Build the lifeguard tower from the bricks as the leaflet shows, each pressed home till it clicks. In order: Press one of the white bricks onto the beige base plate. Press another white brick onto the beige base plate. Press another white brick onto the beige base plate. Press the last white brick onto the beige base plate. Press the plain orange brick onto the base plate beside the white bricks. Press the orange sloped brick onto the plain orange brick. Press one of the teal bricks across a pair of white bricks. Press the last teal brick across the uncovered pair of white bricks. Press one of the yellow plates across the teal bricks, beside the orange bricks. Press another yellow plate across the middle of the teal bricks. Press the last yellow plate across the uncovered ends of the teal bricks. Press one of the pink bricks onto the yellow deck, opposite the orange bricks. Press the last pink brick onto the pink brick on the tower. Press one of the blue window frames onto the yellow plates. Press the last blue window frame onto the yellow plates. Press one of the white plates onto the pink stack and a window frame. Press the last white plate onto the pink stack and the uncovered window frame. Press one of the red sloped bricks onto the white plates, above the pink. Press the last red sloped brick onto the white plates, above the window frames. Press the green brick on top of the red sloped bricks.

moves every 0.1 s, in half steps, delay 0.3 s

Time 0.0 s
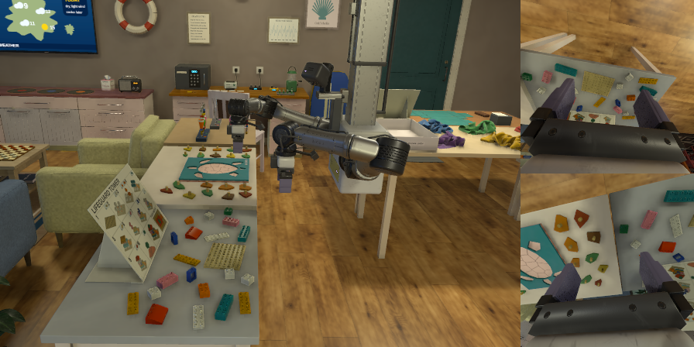C521 R482636683500600500501500400094e512604758 L526633575500600500501500400094e600593541

hold
R502500511
R508500531
R514500559
R520500582
R524500601
R525500608
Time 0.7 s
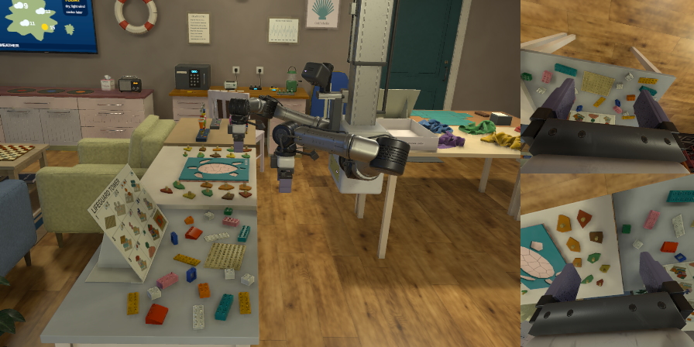C521 R483636687500600500501500400094e513605761 L526633575500600500501500400094e600593541

R525500610
R527500611e549506596
R526500612
R526500612
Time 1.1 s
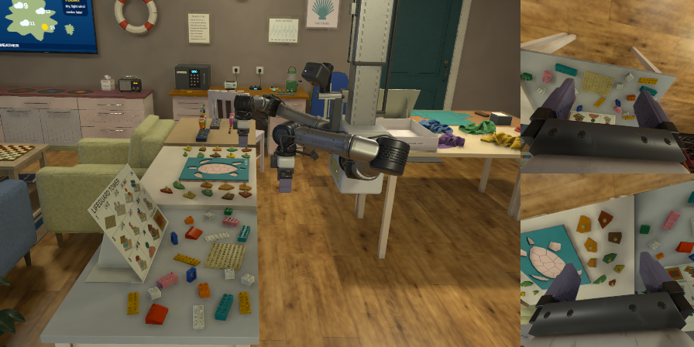C521 R488636708500600500501500400094e518606779 L526633575500600500501500400094e600593541

R525500610
R525500610
R527500611e572518576
R526500612e576516571
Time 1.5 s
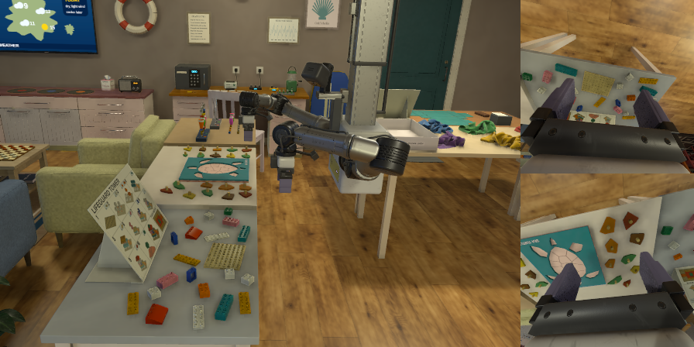C521 R493636731500600500501500400094e529609799 L526633575500600500501500400094e600593541

R526500612e577516563
R525500610
R525500608
R526500606
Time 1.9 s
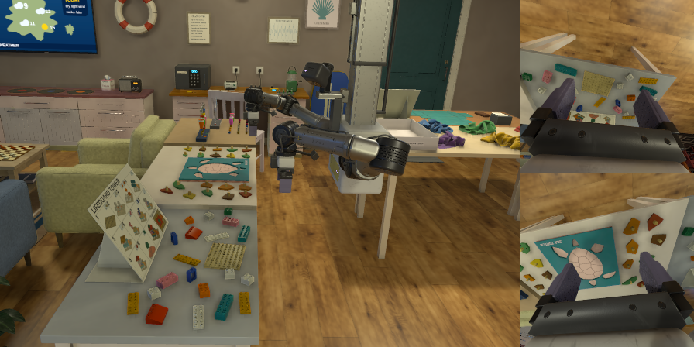C521 R498636754500600500501500400094e543613815 L526633575500600500501500400094e600593541

R523500597
R520500582
R513500563
R508500546
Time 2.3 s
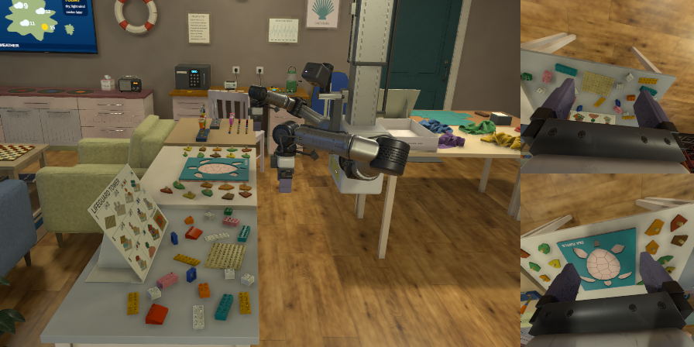C521 R503636777500600500501500400094e558618826 L526633575500600500501500400094e600593541

R505500526
hold
hold
hold
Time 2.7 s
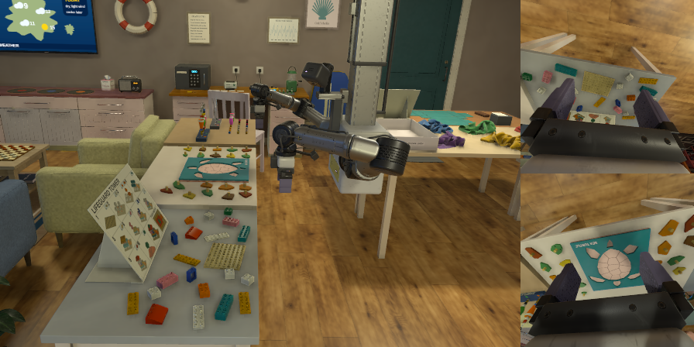C521 R505636789500600500501500400094e567621831 L526633575500600500501500400094e600593541

R500500500
hold
L500502496500498500500
L497504486501492503500
L494508472503484503500
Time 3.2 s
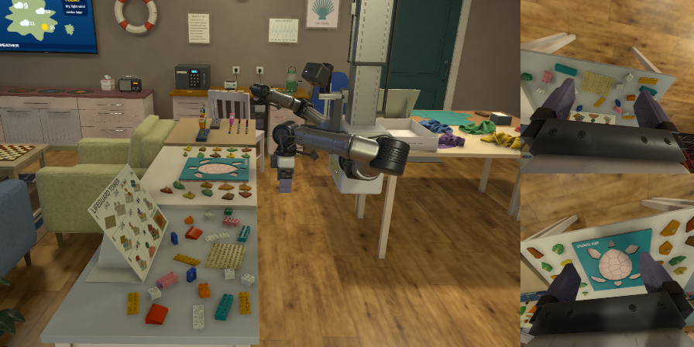C521 R506636789500600500501500400094e568621831 L526633575500600500501500400094e600593541

L492514459505478504500
L489524444507472505500
L487532437507466505500
L485542432507462505500e511554483
